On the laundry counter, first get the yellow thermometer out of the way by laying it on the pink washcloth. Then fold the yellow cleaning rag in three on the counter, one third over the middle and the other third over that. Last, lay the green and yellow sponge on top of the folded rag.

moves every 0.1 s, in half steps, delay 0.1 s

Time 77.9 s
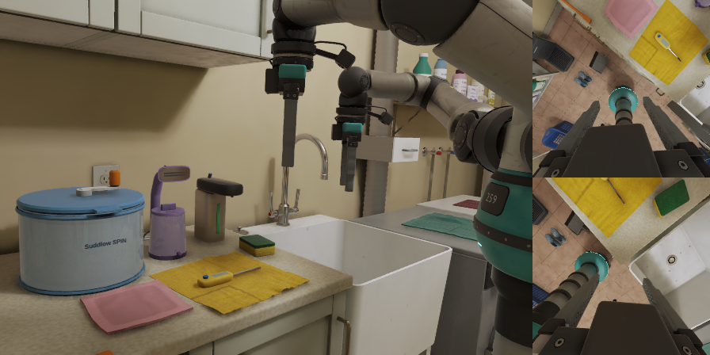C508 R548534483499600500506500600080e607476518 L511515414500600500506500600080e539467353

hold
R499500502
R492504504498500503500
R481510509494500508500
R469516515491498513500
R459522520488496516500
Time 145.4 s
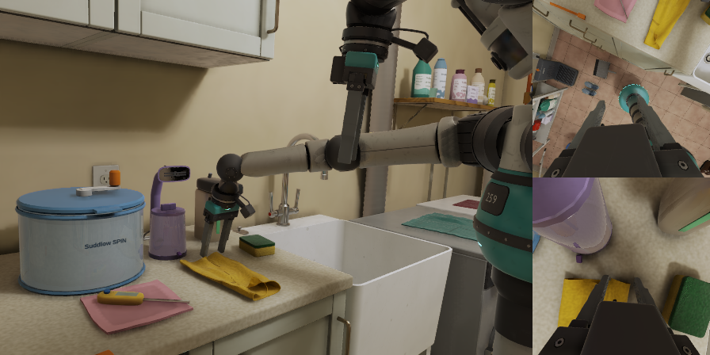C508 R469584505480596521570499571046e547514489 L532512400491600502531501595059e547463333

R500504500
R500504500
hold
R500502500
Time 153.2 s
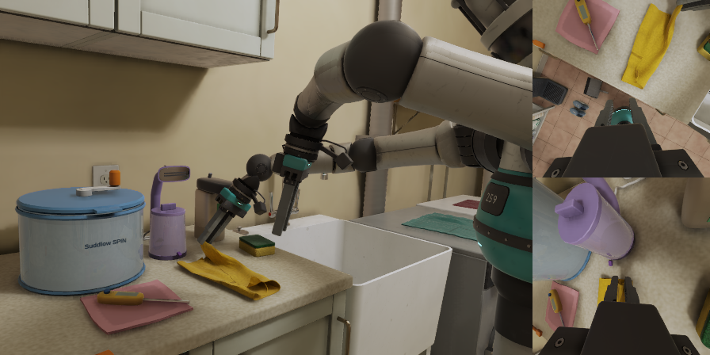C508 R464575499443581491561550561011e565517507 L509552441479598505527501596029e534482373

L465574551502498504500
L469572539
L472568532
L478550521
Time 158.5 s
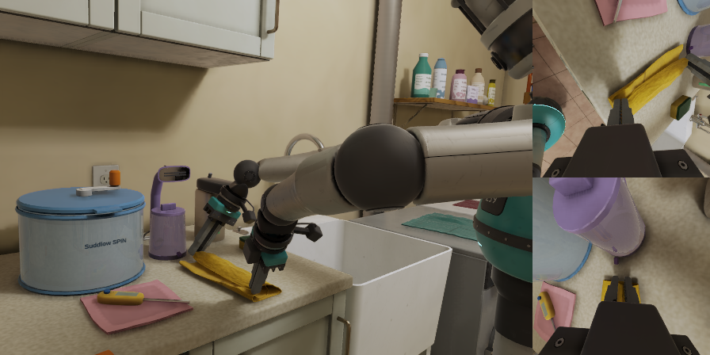C508 R459581493446584494563545563011e558519501 L499581446483583553463445575001e530509353

R493498493476500522500 L497500498
R491498491476500522497 L494500498
R493500493480500520506
R494498495488500513500 L497500498
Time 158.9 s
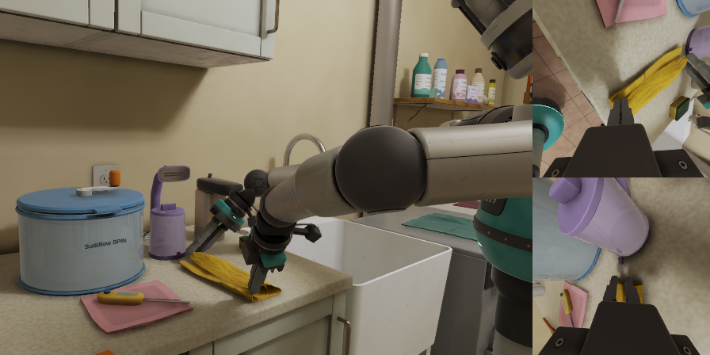C508 R457580492433572481554565554012e564523504 L498581445483582554463444574001e530510353

R495494494496500505515 L498500499
R493492493499500502500
R493492493500500500503 L499502502
R492490497
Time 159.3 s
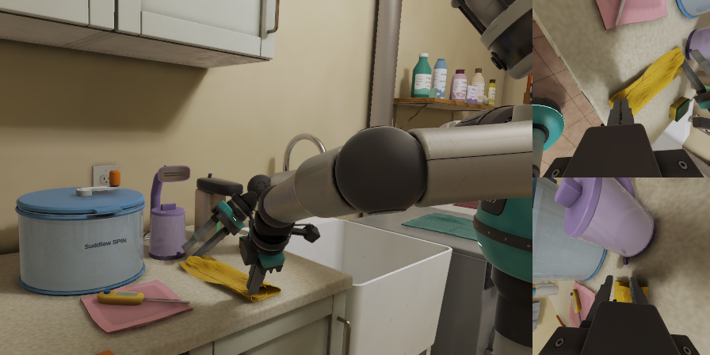C508 R456579491429566477550571550030e565525504 L497581445483582554462444574001e530510353

R494488498 L500500500
R496492499
hold
hold
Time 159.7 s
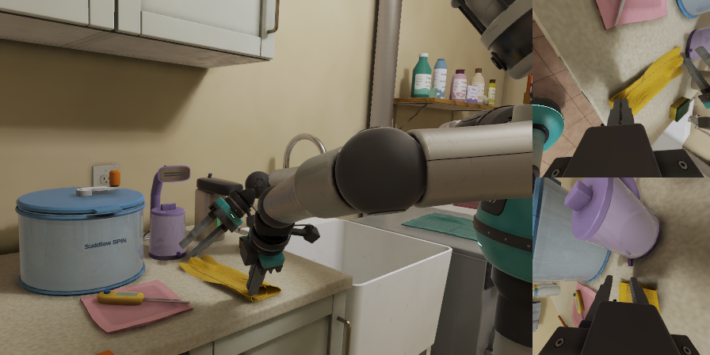C508 R455577490429566477550571550032e564524504 L497581445483582554462444574001e530510353

R507494500504500498503 L498496503500498500514
R516486502509502494509 L495494506500500500519
R533474506519506491500 L497492508
R546468508524508488507 L499492502
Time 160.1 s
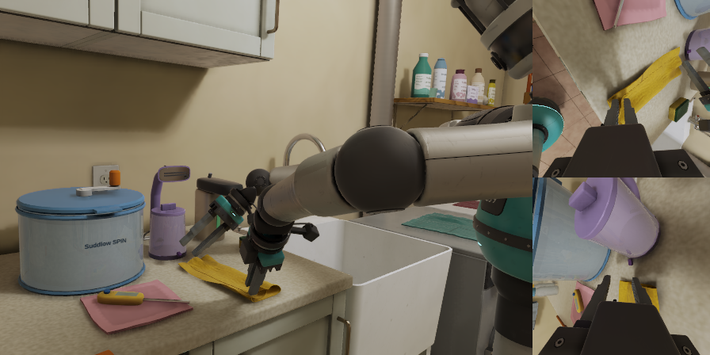C508 R456576490430568480551568552041e565522505 L497581446483582554462444574014e530510353

R554468517528510485500 L501486496
R557472527527510483508 L503480490
R561482539525512479500 L506468482
R563490550522512476507 L510460473497500500500
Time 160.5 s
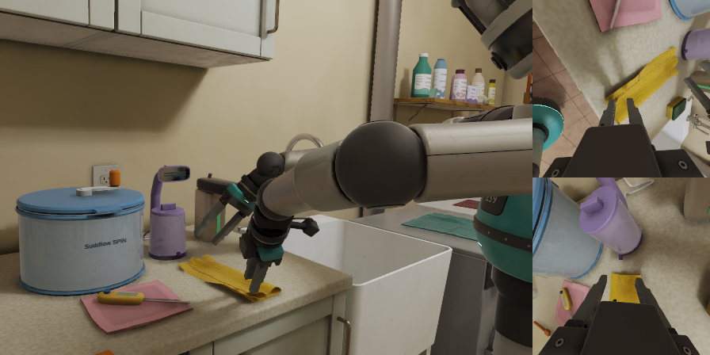C508 R467569494437577498561551560056e570515511 L497578445483582554463444574020e530508352

R566494555520512475500e515474513 L511454461493504500500
R567494558520514475508 L513454451487508498500
R565494557520514475500 L516448437480512498500
R565496557520514475507 L518442427477516498500
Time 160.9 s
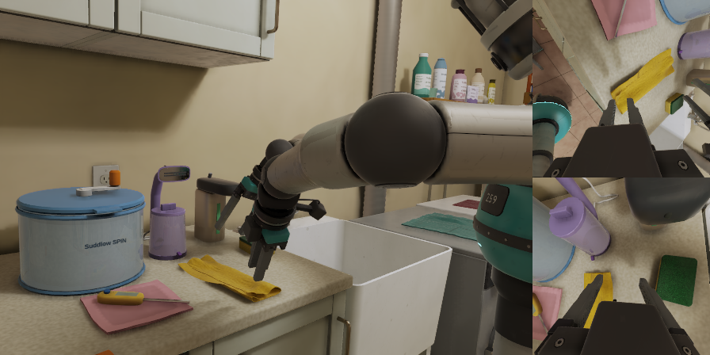C508 R481567505452586517574530560071e574510514 L499569437484585550464448578020e531501345

R565496557520512475500 L517440421475518497500
R562498554520512475500 L517444421474516496500
R542518548516510482500 L516448430476514495500
R519538536510506490500 L514456443481512496500
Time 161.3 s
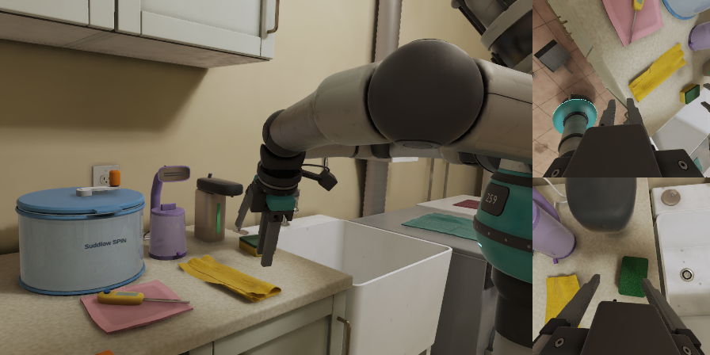C508 R495567517470589534583507555078e577508516 L503556421491593536474463589020e534491337

R503540520505502494500 L509470460487510498500
R496528509 L506480475491506499500e506480495
R496514502 Le503486500
L501498498
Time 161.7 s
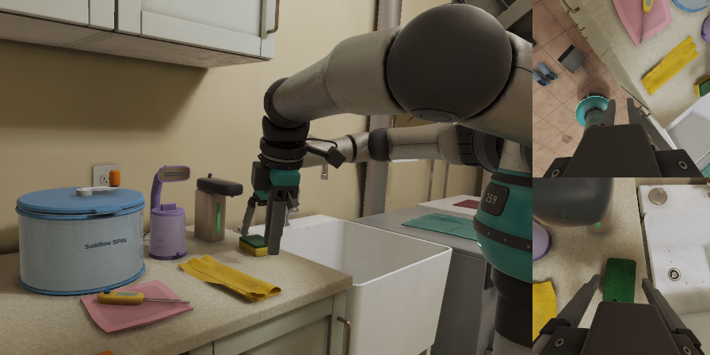C508 R497574522476589539585499553078e576510515 L505549411495596526480473594020e536485334

R500502500
hold
hold
R499506504500502500500 L500500500
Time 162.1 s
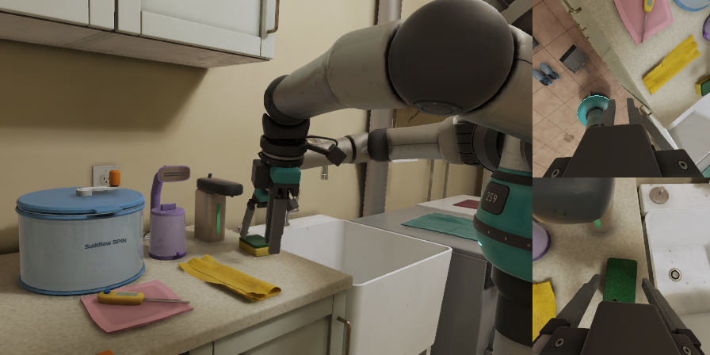C508 R497575522476589538585500553078e576510515 L506548411495597526480474594020e536485334

R497516508
R497528508
R499534504
R499530502
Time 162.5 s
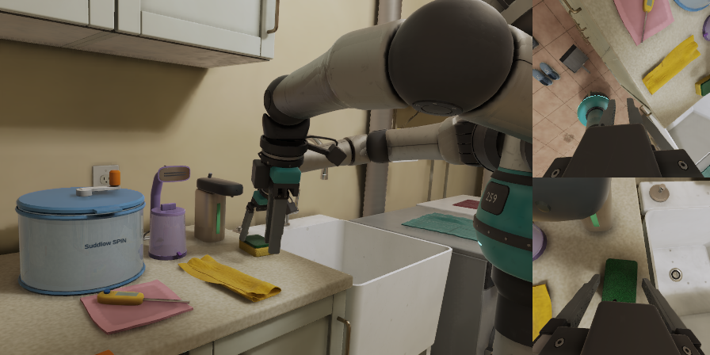C508 R497578524477589539585500552078e575511515 L506548411495597526480474594020e536485334

R498524499
R500512500
R500504500
hold
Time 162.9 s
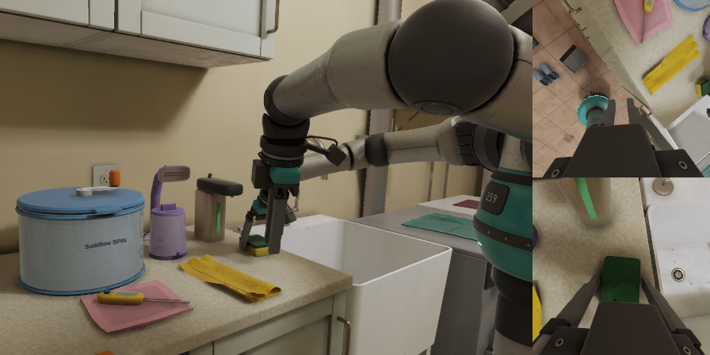C508 R497583524477589539585500552078e575513514 L506548411495597526480474594020e536485334

R500500500500500500472
hold
hold
hold
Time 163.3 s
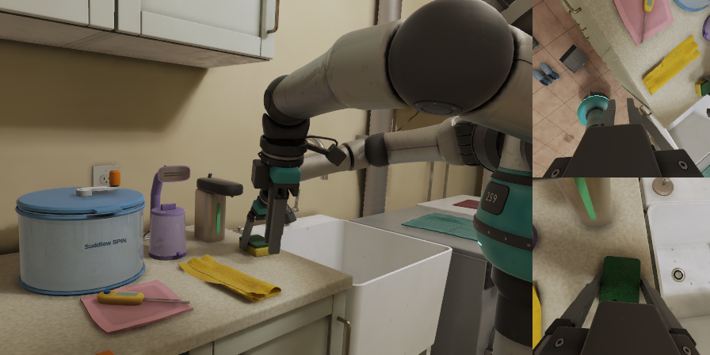C508 R497583524477589539585500552066e575513514 L506548411495597526480474594020e536485334

hold
R500502500500500500497
hold
hold
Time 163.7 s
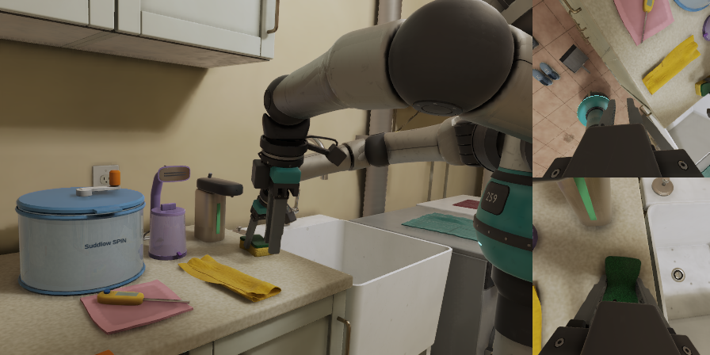C508 R497583524476589539585500552049e575513514 L506548411495597526480474594020e536485334

hold
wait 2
R500488500
R498474499
R497450493
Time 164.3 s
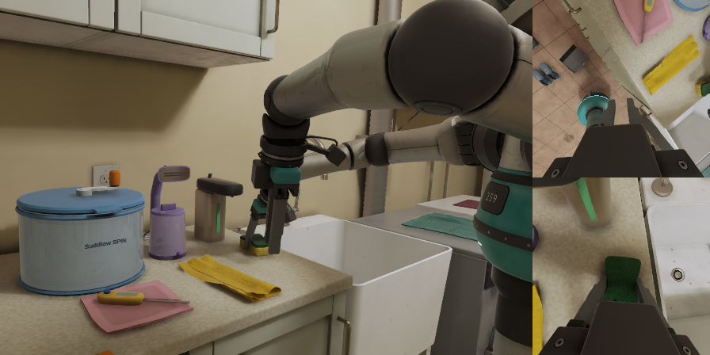C508 R497581524477589539585500552049e575513514 L506549411495597526480474594020e536485334

R494436481500498500500
R485450449500492500500
R475476418500488500500
R468494401500486500500
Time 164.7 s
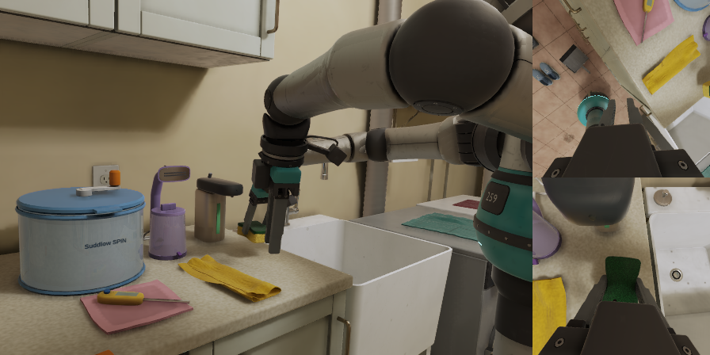C508 R494571516475589538583500556049e574510514 L506548411495597526480474594020e537485334

R467498399500488500500e451502469
R469502399500488500500
R469500396500486500500
R469502396500486500500
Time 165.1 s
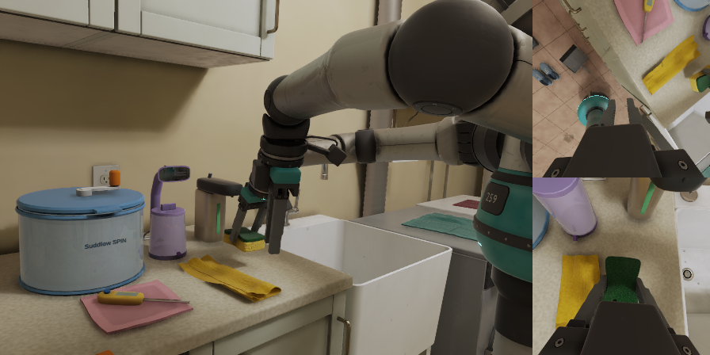C508 R488571494472589535577500563049e564511508 L506549411495597526480474594020e536485334

R471504400500486500500
R474516412500488500500
R479528430499490502500e466512461
R488538462
